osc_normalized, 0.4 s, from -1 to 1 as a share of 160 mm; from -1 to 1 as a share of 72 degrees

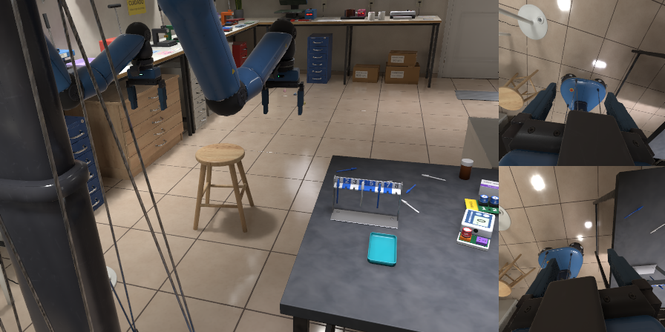R 517 -349 211, 0 0 -100, 0 -100 0, 94. L 524 96 211, 0 0 -100, 0 -100 0, 94. Base. Camera -672 -535 581, 88 22 -42, 23 -97 -4

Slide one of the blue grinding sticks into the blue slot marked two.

[0.000, 0.000, 0.000, 0.000, 0.000, 0.000, -1.00, 0.000, 0.000, 0.000, 0.000, 0.000, 0.000, -1.00, 0.069, 0.022, 0.000]
